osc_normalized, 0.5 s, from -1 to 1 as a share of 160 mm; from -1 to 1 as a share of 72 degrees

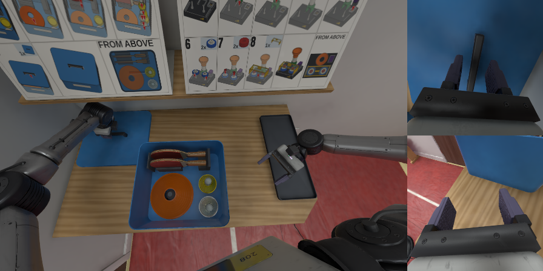R 220 -281 960, -21 89 -41, 97 23 0, 78. L 656 300 873, 10 32 -94, 95 -32 0, 42. Base. Head -21 67. Camera 215 -21 1519, 37 -14 -92, -35 -94 0

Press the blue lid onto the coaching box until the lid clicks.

[0.000, 0.000, 0.000, 0.000, 0.000, 0.000, -0.65, 0.010, -0.008, 0.000, 0.000, 0.000, 0.000, 0.10, 0.000, 0.000, 0.000, 0.000, 0.000]
